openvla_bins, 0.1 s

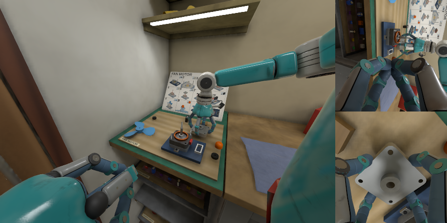R 152 79 519, 1 91 41, -55 35 -76, 66, tips 0 -40 123, 39 0 123, 0 40 123, -40 0 123. L -65 94 160, 22 7 97, -54 -82 19, 3, tips 0 8 122, 7 0 122, 0 -8 123, -7 0 122. Base. Head -44 24. Camera 1229, 0 -91 -41

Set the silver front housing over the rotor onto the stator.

123 115 117 128 126 127 104 128 128 128 128 128 128 128 128 128 128 128 128 128 128 128 128 128 128 0 128 128 128 128 128 128 128 128 128 128 128 128 128 128 128 128 128
